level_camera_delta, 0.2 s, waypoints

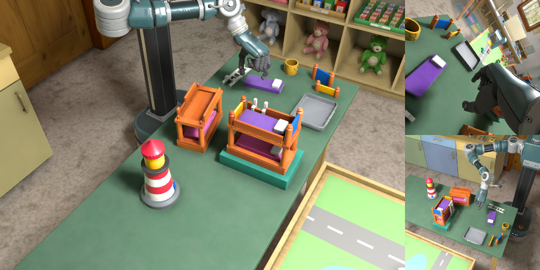R 136 719 995, -8 98 -19, 92 0 -39, 34, tips 15 13 124, 15 80 125, 6 43 75, -10 40 66, -21 39 60. Base. Camera 832, -2 70 71, 100 3 0

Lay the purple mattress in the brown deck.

R535515529483501507499t500500500i500500500m500500500r500500500l500500500 B500500500
